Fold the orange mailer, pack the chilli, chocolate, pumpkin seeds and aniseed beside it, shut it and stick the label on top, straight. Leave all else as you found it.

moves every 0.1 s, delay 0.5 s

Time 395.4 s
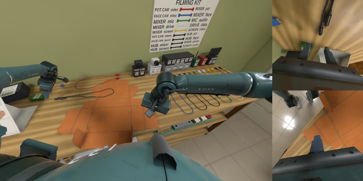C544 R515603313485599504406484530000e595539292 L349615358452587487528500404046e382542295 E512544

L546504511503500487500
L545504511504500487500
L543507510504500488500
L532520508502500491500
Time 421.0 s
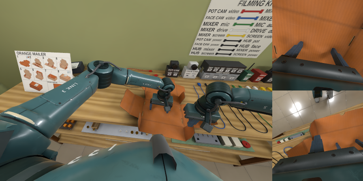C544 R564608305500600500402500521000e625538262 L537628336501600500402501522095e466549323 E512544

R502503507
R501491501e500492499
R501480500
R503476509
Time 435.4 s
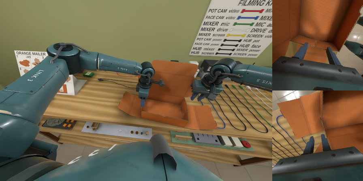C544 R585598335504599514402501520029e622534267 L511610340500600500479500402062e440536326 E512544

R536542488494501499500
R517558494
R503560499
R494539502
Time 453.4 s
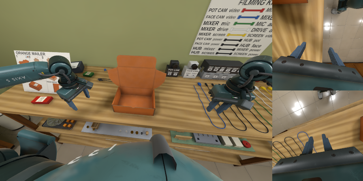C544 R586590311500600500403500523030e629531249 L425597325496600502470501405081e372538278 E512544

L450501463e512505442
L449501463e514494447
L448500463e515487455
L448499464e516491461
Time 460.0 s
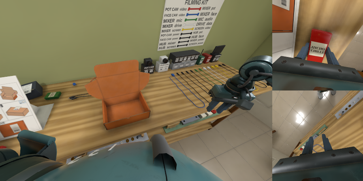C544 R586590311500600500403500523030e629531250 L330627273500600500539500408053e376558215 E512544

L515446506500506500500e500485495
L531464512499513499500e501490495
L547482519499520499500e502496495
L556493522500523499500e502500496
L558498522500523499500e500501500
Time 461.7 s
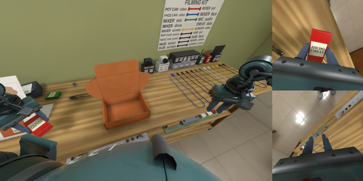C544 R586590311500600500403500523030e629531250 L396599298499600500449499414053e370548225 E512544

L557500523500523499500
L558499524500522499500
L558499524501516499500
L558499523501508499500e541488560
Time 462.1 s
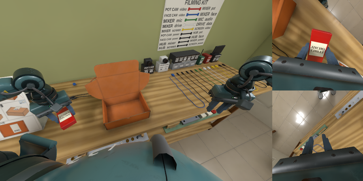C544 R586590311500600500403500523030e629531250 L424598309499600500420499440053e367543260 E512544

L557499523500503499500e546489554
L557499524e551491548
L557500523
L557499524
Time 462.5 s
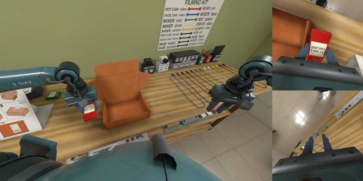C544 R586590311500600500403500523030e629531250 L448598318499600500406499467053e379537291 E512544

L557501523501500500500
L554506522
L542524518
L527543513
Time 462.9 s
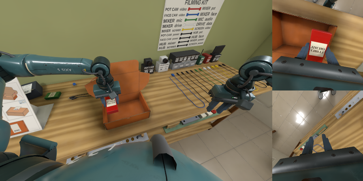C544 R586590311500600500403500523030e629530250 L470598327500600499405499470053e395534308 E512544

L512556507
L502556503e508526501
L498540501e504517500
L498520501
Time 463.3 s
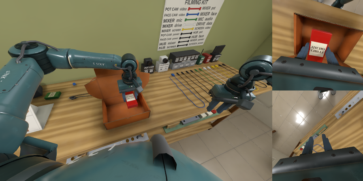C544 R586589311500600500403500523030e629531250 L494600336499600499405499470053e418534321 E512544

L499507501
L499502501501500500512
hold
hold
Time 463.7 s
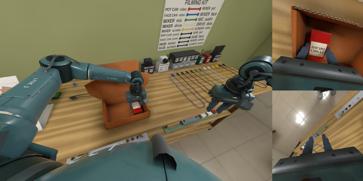C544 R586590311500600500403500523030e629531250 L499624338500600499405500470053e429547324 E512544

hold
hold
hold
L501474500
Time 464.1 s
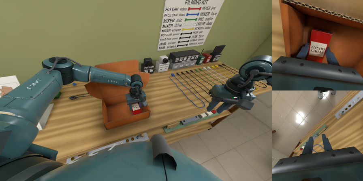C544 R586589311500600500403500523030e629531250 L498626338500600500405500470058e429547324 E512544

L500449500
L495439499
L486445496499499500500
L469461491
L453479486499500500517
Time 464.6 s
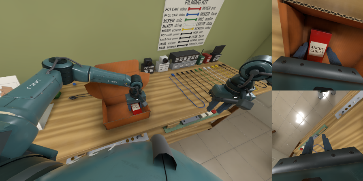C544 R586589311500600500403500523030e629531250 L498625338500600500405500470065e428547324 E512544

L444492482e446495475
L441498482e445499469
L441501481e446501463
L441501481
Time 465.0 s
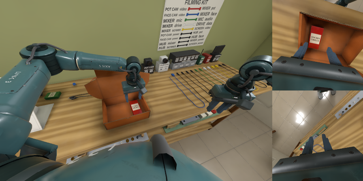C544 R586589311500600500403500523030e629531250 L494601337500600500405500469065e423536323 E512544

L441500481
L441500482
L441501482500498501500
L441501482502494502500
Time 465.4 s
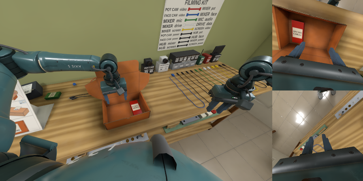C544 R586590311500600500403500523030e629531250 L470597330501600500405501470082e401534313 E512544

L440501487505487503500
L441502494508480504500
L444504510509477506500
L448504527509476507500
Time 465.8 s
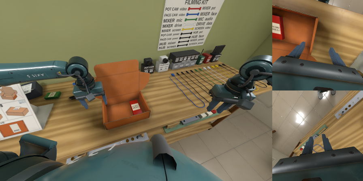C544 R586589311500600500403500523030e629531249 L445597322501600501405501469082e380536292 E512544

L453505538508476508500
L457505543507476508500
L458505545507477509500
L458505546507477510500
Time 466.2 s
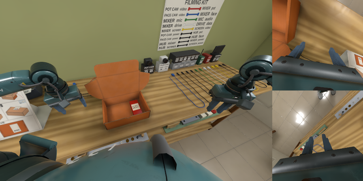C544 R586589311500600500403500523030e629531250 L420598318495599509414501449082e368542264 E512544

L459505546506477510500
Re500500499 L459505545506477511500e513494538
L459505545505476511500
L458503545504476511500
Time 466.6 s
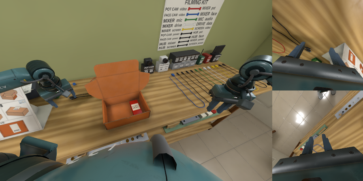C544 R586589311500600500403500523030e629531250 L400599334480597516437500422082e368542263 E512544

L456508540502477512500
L454513533502477512500
L452520518501477512500
L454525503500479511500
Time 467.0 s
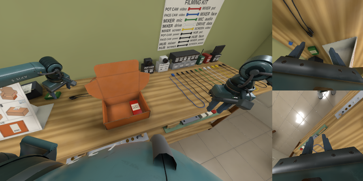C544 R586589311500600500403500523030e629531250 L380602356459591512472500404082e374539281 E512544

L469519497500487507500
L485509499
L496503501
hold
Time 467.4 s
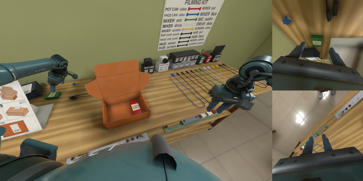C544 R586590311500600500403500523030e629531249 L363606368445584498503499400082e382540295 E512544

hold
hold
L487504498
L475509496500501501500
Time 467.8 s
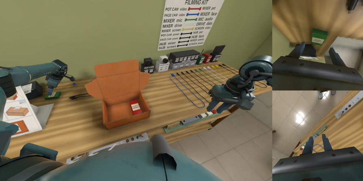C544 R586590311500600500403500523030e629531250 L351613368440579488519500402082e389546303 E512544

L479520496
L491527499500501500500
L498523501
L500514500
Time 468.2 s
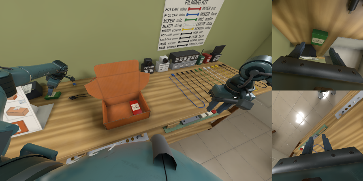C544 R586590311500600500403500523030e629531250 L349614368440579488519500402082e389546303 E512544

hold
L500501500
hold
L500500500500500500464
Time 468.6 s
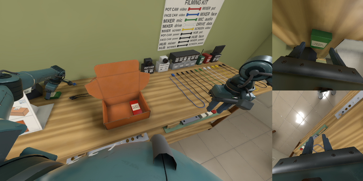C544 R586590311500600500403500523030e629531250 L344623367439579489518500402082e391550304 E512544

hold
hold
hold
hold
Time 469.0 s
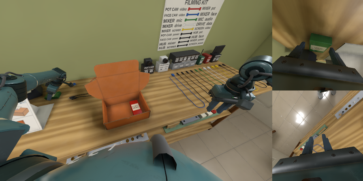C544 R586590311500600500403500523030e629531250 L344625367439579489518500402082e392553305 E512544

hold
hold
hold
L500493500500500500490
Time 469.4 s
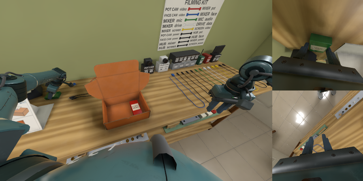C544 R586590311500600500403500523030e629531250 L344625367439579489518500402055e392553305 E512544

L502485500
L511472499500502499500
L523462496500504497500
L535464491500507495500
L544472486500510493500
L549478482500512491500
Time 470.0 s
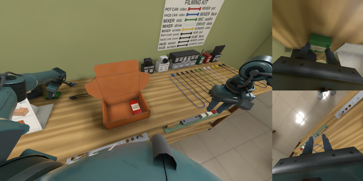C544 R586590311500600500403500523030e629531249 L344624367439579489517500402053e392552305 E512544

L550481479499514490500
L548486473497518488500
L547490467495521486500
L546493463494522486500
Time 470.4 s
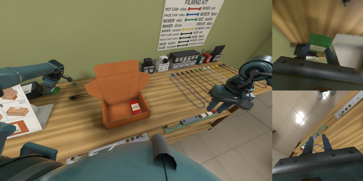C544 R586590311500600500403500523030e629531250 L353610365442581493511500401053e383543297 E512544

L546494462493523485500
L545494462493523485500
L545494462494523485500
L546496463494522486500
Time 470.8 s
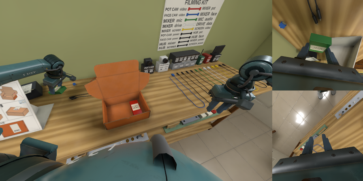C544 R586590311500600500403500523030e629531250 L374602356454588504488499401053e375540283 E512544

L548497465494520488500
L550498468495516492500
L552499472496513495500
L554500479498513498500
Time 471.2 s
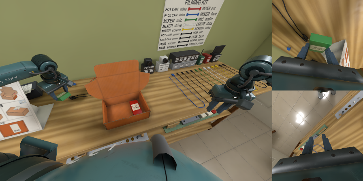C544 R586590311500600500403500523030e629531250 L393598340475596509456497410053e369541270 E512544

Re499500500 L555500488502513501500e512493539
L556500501507514504500e522487553
L556500513512514507500e532485564
L555501519515515509500e543489567
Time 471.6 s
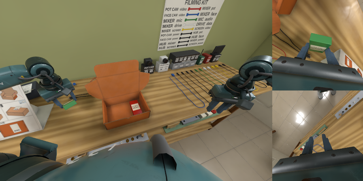C544 R586590311500600500403500523030e629531250 L413597325493600507432500427053e368541264 E512544

L554502521518515510500e550493564
L551506523520514509500e558496557
L547512523521512508500
L534525517519509507500
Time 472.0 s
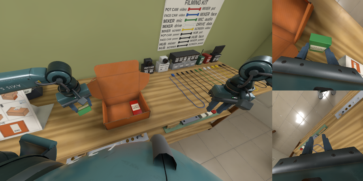C544 R586590311500600500403500523030e629531250 L437597319493599511419501442053e373538280 E512544

L520537510514506505500
L508540505508503502500
L501538502504501501500
L499532500
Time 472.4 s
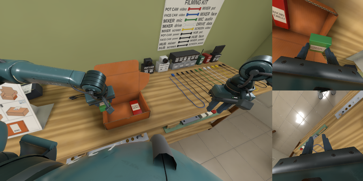C544 R586590311500600500403500523030e629531250 L460598328484591538408500461053e395535308 E512544

L499525499
L499518499
L499511500
L500505500
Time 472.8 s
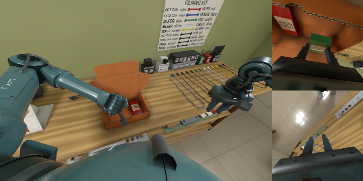C544 R586590311500600500403500523030e629531250 L470612333482580558405500469053e412543319 E512544

L500502500500500500512
hold
hold
hold
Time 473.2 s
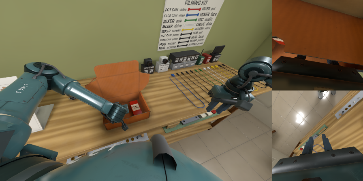C544 R586590311500600500403500523030e629531250 L470624333481579559405500469053e414550319 E512544

hold
hold
hold
L500496499
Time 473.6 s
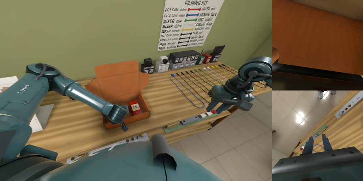C544 R586590311500600500403500523030e629531250 L470625333481579559405500469065e414551319 E512544

L501475498498499500500
L501453497494497498500
L498446495484492494500
Re500500499 L495449491472488489500e464480481
Re500500499 L482459484465485484500e450494468
L465471475463484481500
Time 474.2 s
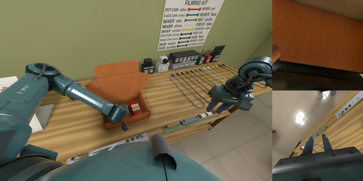C544 R586590311500600500403500523030e629531250 L470623333481579558405500469065e414550319 E512544

L469483479474488485500
L486493490489494493500
hold
hold
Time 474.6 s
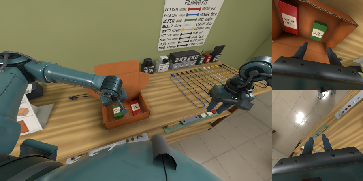C544 R586590311500600500403500523030e629530250 L468600330486594531410500457065e404539315 E512544

hold
hold
B498502500
B496504499
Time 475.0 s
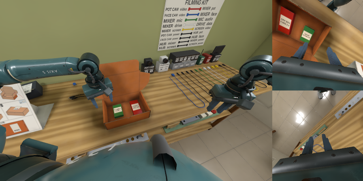C544 R587589311500600500403500523030e629530250 L459594323500600501416500445065e387539301 E512544

B495507498
B493509498
B492511498
B490513497
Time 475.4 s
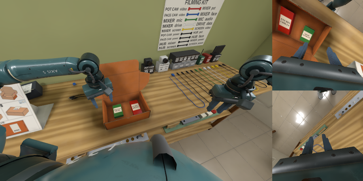C544 R586589311500600500403500523030e629530250 L459594323500600500417500445065e387539301 E512544

B489515496
B487517496
B486519496
B484521495
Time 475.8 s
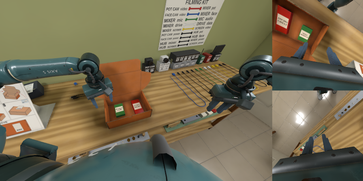C544 R586589311500600500403500523030e630530250 L459594323500600500417500445065e388539301 E512544

B483523495
B481525494
B480526494
B479528494
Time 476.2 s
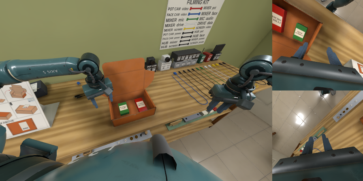C544 R586589311500600500403500523030e630530250 L459594323500600500417500445065e388539301 E512544

B478530493
B477531493
B476532492
B475533492
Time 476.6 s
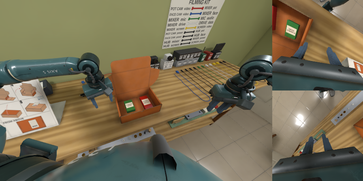C544 R586589311500600500403500523030e631530251 L459594323500600500417500445065e388539301 E512544

B473535492
B473536492
B472537492
B472538491
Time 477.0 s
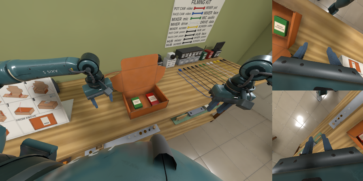C544 R586589311500600500403500523030e631530251 L459594323500600500417500445065e389539302 E512544

B471539491
B471539491
B470540491
B469540491
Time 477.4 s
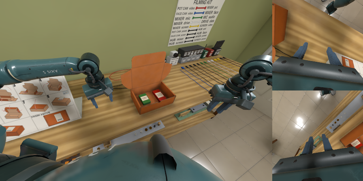C544 R586589311500600500403500523030e631530251 L459594323500600500417500445065e389539302 E512544

B469541491
B470541490
B470541490
B469541491
